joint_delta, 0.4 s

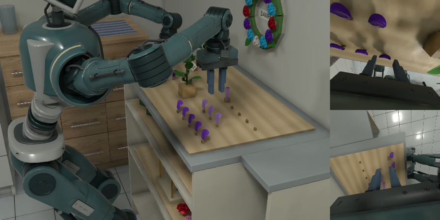R joints 142 63 -126 104 -67 96 126, 412 -343 184, 1 1 -100, -100 2 -1, 23. L joints 103 32 -102 98 114 -91 60, 410 121 64, -26 1 -96, -5 -100 0, 46. Torso joints 312. Base. Camera -158 -1390 713, 32 83 -45, 93 -37 -2

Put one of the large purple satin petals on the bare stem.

R499500498503498496519500 L497501499500497502499500
